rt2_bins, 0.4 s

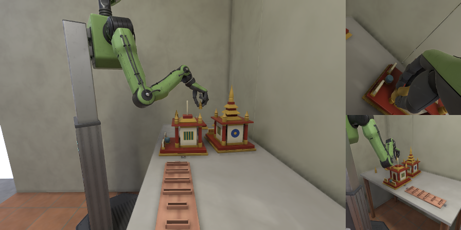R 485 -272 231, 3 -3 -100, 92 -38 4, 11, tips 14 34 124, 24 60 125, 6 60 125, -10 43 56. Base. Camera -168 -973 354, 53 82 -19, 84 -55 -3

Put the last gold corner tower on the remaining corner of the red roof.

0 128 129 128 128 128 128 255 128 128 128 128 128 128 128 128 128 128 128 128 105 129 112
